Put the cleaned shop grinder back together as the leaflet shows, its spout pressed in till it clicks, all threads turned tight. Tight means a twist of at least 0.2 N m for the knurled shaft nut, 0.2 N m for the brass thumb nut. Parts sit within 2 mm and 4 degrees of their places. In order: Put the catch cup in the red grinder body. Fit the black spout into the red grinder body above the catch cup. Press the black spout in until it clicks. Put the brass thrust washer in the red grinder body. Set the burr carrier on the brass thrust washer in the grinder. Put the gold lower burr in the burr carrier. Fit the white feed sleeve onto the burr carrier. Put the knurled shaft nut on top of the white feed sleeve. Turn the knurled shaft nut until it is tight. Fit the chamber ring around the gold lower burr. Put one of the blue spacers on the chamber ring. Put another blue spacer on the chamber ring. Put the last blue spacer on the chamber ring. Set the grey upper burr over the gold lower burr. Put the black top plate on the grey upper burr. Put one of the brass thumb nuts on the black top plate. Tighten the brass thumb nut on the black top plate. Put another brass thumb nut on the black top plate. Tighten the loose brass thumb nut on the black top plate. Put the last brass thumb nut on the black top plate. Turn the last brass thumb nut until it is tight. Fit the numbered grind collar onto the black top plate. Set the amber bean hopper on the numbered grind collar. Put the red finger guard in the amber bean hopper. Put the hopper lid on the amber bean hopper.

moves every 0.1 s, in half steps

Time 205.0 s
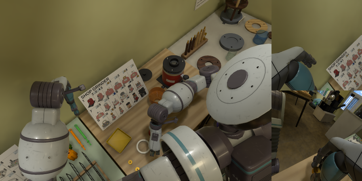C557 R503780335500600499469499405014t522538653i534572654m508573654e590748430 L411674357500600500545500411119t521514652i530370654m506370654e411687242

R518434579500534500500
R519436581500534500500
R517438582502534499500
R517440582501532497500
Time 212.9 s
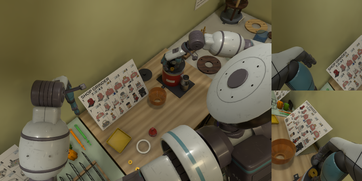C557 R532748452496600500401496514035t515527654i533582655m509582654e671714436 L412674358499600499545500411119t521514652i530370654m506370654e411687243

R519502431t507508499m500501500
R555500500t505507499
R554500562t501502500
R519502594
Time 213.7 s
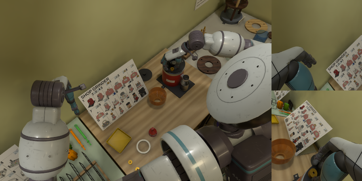C557 R532748452496600500401496514035t515527653i533582655m509581654e671714436 L411674358499600499545500411119t521514652i530370654m506370654e411687243

R520500428t507508500m500501501
R555500500
R552502563t501502500
R517502595
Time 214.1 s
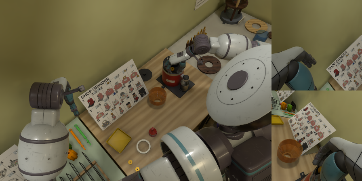C557 R539748447495600501401495513032t521534653i533582654m511592657e679711432 L411674357500600500545500411119t521514652i530370654m506370654e411687242

R480504572t500499500m498489497
R447504508m499494498
R449500443
R481500406t500502500m501500500e492506502
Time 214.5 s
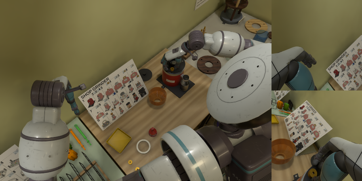C557 R532748452496600500401496514035t515527654i533582655m509581654e671714436 L411674358499600499545500411119t521514652i530370654m506370654e411687242

R520502428t507508499m500501500
R555500500
R552500563
R517502595t500499500
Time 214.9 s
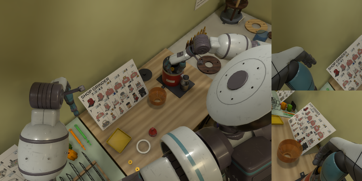C557 R539748447495600501401495513032t522535653i533582654m510593657e679711432 L411674357500600500545500411119t521514652i530370654m506370654e411687242

R480504572m499489497
R446504506m500494499
R448500442e460514519
R482500407t500502500m500500501
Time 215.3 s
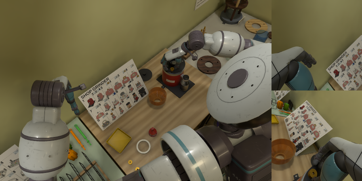C557 R532748452496600500401496514035t515526653i533582655m509581654e671713436 L411674358499600499545500411119t521514652i530370654m506370654e411687243

R521500430t507509500m500501500
R555500500
R552500563t501501500
R517504595
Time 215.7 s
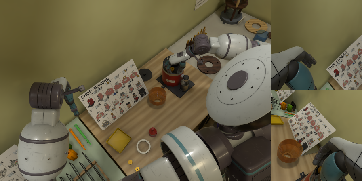C557 R539748447495600501401495513032t522535653i533582654m511592657e679711432 L411674357500600500545500411119t521514652i530370654m506370654e411687242

R480504572m498489497
R446502506m499494499
R448500442t499500500e458514518
R482500407m500500501e492504502
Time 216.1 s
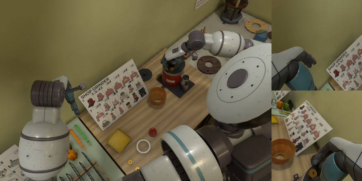C557 R532748452496600500401496514035t515526654i533582655m509581654e671713436 L411674358499600499545500411119t521514652i530370654m506370654e411687243

R521502430t507509499m500501500
R555500500
R552500563t501501500
R519502594
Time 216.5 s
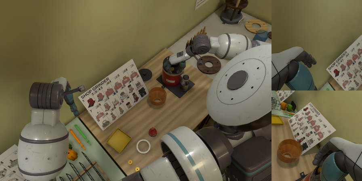C557 R538748448495600501401495513032t522534653i533582654m510592657e679711432 L411674357500600500545500411119t521514652i530370654m506370654e411687242

R480504572m499489497
R447504508
R456502465
R501500468m500500501
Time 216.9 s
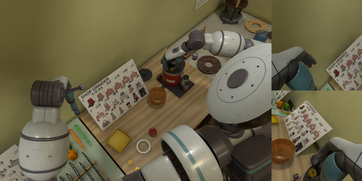C557 R532748453496600500401496514032t517529654i533582655m509582654e671714436 L411674358499600499545500411119t521514652i530370654m506370654e411687242

R525502482t505506499
R517502493t505506499m500501500e520488494
Re506492499
Rt501500500
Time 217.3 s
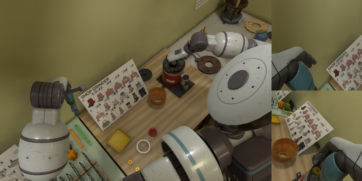C557 R535748451496600501401496514027t522535653i533582654m509582654e675712435 L412674357499600500545500411119t521514652i530370654m506370654e411687242

R498500501t500499500
hold
Rt499499501
R495500478
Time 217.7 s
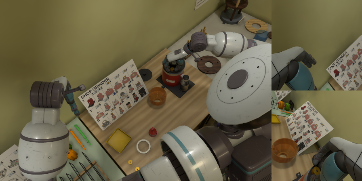C557 R535748451496600501401496514028t522534653i533582654m509582654e675712435 L411674357500600499545500411119t521514652i530370654m506370654e411687242

R483500439
R498500449
R536500508
R548498563
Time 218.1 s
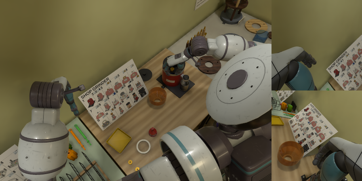C557 R536749444496600501401496514028t521534654i533582654m509583654e677712433 L411675357500600500545500411119t521514652i530370654m506370654e411687242

R521500593
R480504572m498489498
R447502511e449512527
R448502446
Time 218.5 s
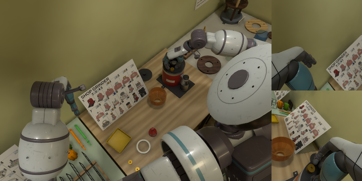C557 R536748456495600500401495514030t521532654i534583655m509583655e673712436 L412674357499600500545500411119t521514652i530370654m506370654e411687242

R483502409t500502499m500501500
R522500427t510507499
R554500496t511509499
R552500563t502502500
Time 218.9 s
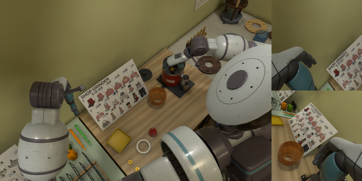C557 R537748444496600501401496514028t522534653i533582655m509583655e677712433 L411674357500600500545500411119t521514652i530370654m506370654e411687242

R517504595t499500500
R480506577m498489497e471500518
R449502516m499493498
R457502466m500497499
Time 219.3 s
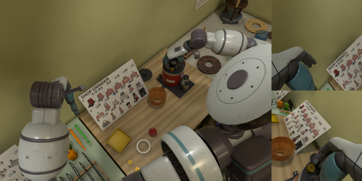C557 R534748455496600500401496514030t522532653i533582655m509582654e673712436 L411674358499600499545500411119t521514652i530370654m506370654e411687242

R499500469m500500501
R525500482501492502500t505506500m500501501
R520502494501478502500t506506500
R507502501503476501500t502500500i500497500m500497500
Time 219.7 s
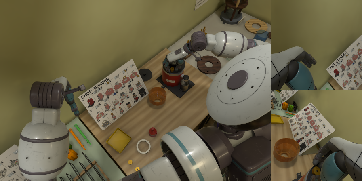C557 R536748451495600501400495506027t521534653i533582654m509582655e675712435 L411674357499600500545500411119t521514652i530370654m506370654e411687242

R500504504500486500500t500498500i500495500m500494500
R499502503499494498500t499497500
R500502500i500495500m500494499
Ri500495500m500494499
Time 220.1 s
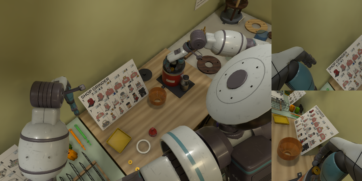C557 R535749451496600501400496499023t522533653i533577655m509576655e674712435 L411674357500600499545500411119t521514652i530370654m506370654e411687242

Ri500495500m500499500
Rt500503500i500499499m500498499
Rt501515497i499494498m500493497
Rt502527492i498488495m499487494
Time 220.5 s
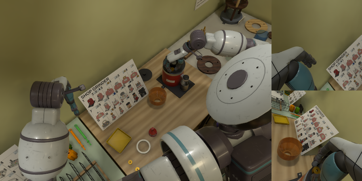C557 R535749451496600501400496499015t522538652i534574654m509575655e674712435 L411674357500600499545500411119t521514652i530370654m506370654e411687242

R503502501500502500500t503533487i497483493m499483491
R502500499500506500500t503530488m499483492
R502500499500508500500t504531488i497483494m499481492
R502500499500512500500
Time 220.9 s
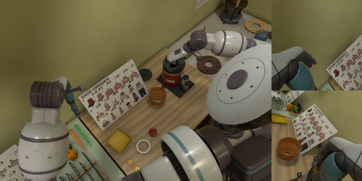C557 R536749451496600501400496503013t521540652i534573654m509574654e674712435 L411674357500600499545500411119t521514652i530370654m506370654e411687242

R502500499498520501500
R502500499498526501500m499481491
R503500501500528500500
R503500501500530500500
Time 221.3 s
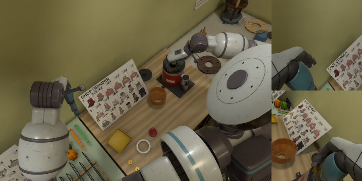C557 R535749451496600501402496521013t519540652i534571654m510575655e675712434 L411674357500600499545500411119t521514652i530370654m506370654e411687242

R503500501498530501500e505496497
R503500501498530501500t509532488m497479490
R501500502500530500500
R502500504499530498500
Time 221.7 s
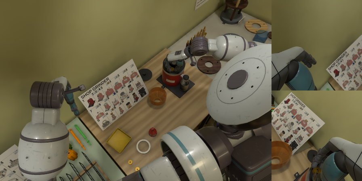C557 R535749450495600501409495541013t517540652i534570654m509576655e675713434 L411674357500600500545500411119t521514652i530370654m506370654e411687242

R502500504499530498500t511532487i497487494m498478489
R502500504500530500500
R504500503498530501500
R504500503498524501500t513532487i496488495m498477489
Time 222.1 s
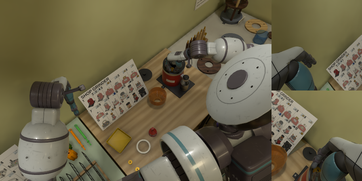C557 R535749450495600500419496559011t523541652i534569653m509576655e673715434 L411674357500600499545500411119t521514652i530370654m506370654e411687242

hold
Rt505529488
Rt504531488i497486495m499475488
hold
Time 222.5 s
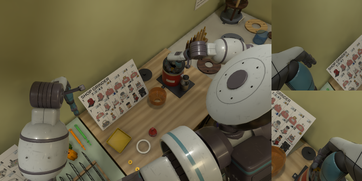C557 R535749450495600501420496560011t525542652i533569653m513577655e673716434 L411674357500600500545500411119t521514652i530370654m506370654e411687242

Rt501516495i499493498m498486495
Rt499501499i500500499m496497499
Rt499501499i499501499m496500499
Rt500500499i499501499m499500499
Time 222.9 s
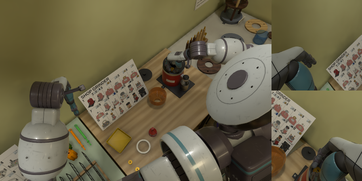C557 R535749450495600501421496561014t525540652i534570653m510578656e673716434 L411674357500600500545500411119t521514652i530370654m506370654e411687242

R505500504499500498500t500499500i499501500m499500500
Rm499500500
R506500506502498499500t500495500i500505500m499503499
R506500506502494499500t499494501i500509500m499504499
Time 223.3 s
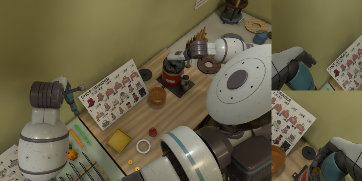C557 R535749450496600501419496559020t524537652i534575654m509581655e673716435 L411674357500600500545500411119t521514652i530370654m506370654e411687242

R505500504500478500500t498495501i500510500
R501502502500454500500t498498501i499509500m500501499
R501502502503438501500t498500501i500503501m500499500
R500500500503432501500t498500501i500499501
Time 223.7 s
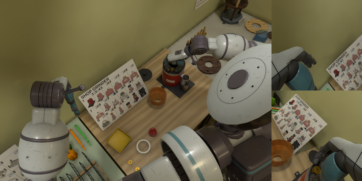C557 R536749451496600501406496533029t523534653i533585654m509583654e676713434 L411674357499600500545500411119t521514652i530370654m506370654e411687242

R501500502503430501500
R500502504502430499500t498499500
R499502503500446500500t499503500i500498500m500496500e480496513
R498502501500472500500t499504500i500495500m500494500
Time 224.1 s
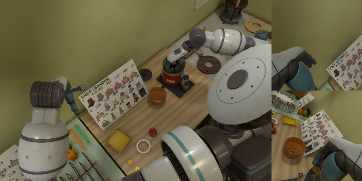C557 R536748451496600501401496484025t522536653i533581655m509580655e673711436 L411674358499600499545500411119t521514652i530370654m506370654e411687242

Ri500495500m500494500
R500502500t499504500i500495500m500494500
Rt500505500i500495500m500500499
R500502500498498501500t499500500i500495500
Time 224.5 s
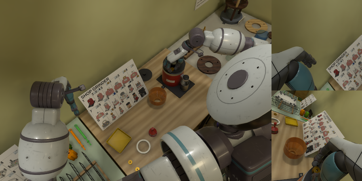C557 R536748451496600501402496482018t522538654i534576655m509578655e672711437 L411674357499600500545500411119t521514652i530370654m506370654e411687242

Rt500502499i500499499m500497498
R500504500500502500500t501516495i499493497m500489496
Rt503531489i498486495m499483494
R501502502500502500500t505540483i497481493m499479491
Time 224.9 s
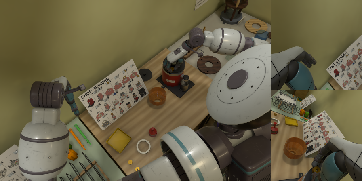C557 R536748451496600501402496482014t522540653i534574654m509576654e672711437 L411674357500600500545500411119t521514652i530370654m506370654e411687242

R501502502500504500500
R500502500500506500500
R500502500500512500500
R500502500498520501500m497479490
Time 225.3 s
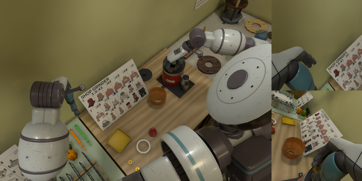C557 R536749451496600501401496489013t522541653i534573654m510576655e673711436 L411674357500600499545500411119t521514652i530370654m506370654e411687242

R500502500498524501500
R500502500500526500500
R500502500500526500500
R500500500498526501500
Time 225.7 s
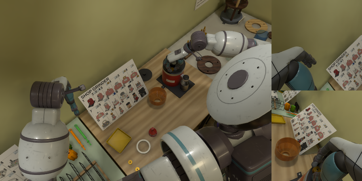C557 R536749451496600501400496509012t519542652i534572654m508576655e675711435 L411674357500600500545500411119t521514652i530370654m506370654e411687242

R498500501498526501500
R498500501500526500500
R499500503500526500500t510537483e504494500
R499500503500526500500
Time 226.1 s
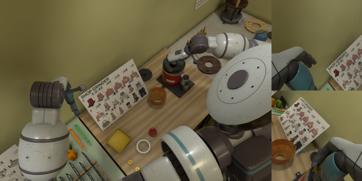C557 R536749450496600501404496528011t516542652i534571654m508576655e676711434 L411674357499600500545500411119t521514652i530370654m506370654e411687242

R499500503500526500500t513537484
R499500503500528500500
R499500503500528500500
R499500503498526501500
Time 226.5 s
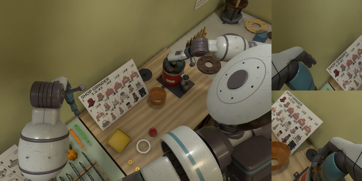C557 R536749450495600501411496546011t516542652i534571654m508576655e675712434 L411674357500600500545500411119t521514652i530370654m506370654e411687242

R499500503498526501500t514537483m499478490
R499500503499528498500
R499498503499522498500
Rt516537483i496485493
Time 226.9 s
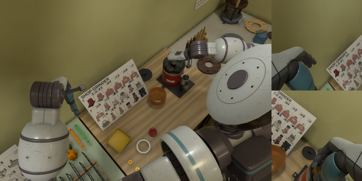C557 R535749450496600500420496559010t515543652i534570653m509577655e673714435 L411674357500600499545500411119t521514652i530370654m506370654e411687242

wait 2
Rt509520494i498493497m499488495
Rt499500500i500500501m500499500
R502500504t500499500i500501500m500501500
R502500504500500500500
Rt501500499i500501499
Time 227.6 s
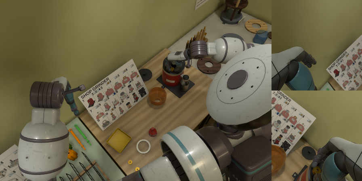C557 R535749450496600501420496559015t514540652i535572654m509579655e673714435 L411674357500600500545500411119t521514652i530370654m506370654e411687242

R501500502500498500500t501500500i500501500m500501500
R501500502502494499500t502496500i500505500m500505500
R501500502502488499500t505493501i500509501m500507499
R501500502500466500500t506493501i498510501m500504499
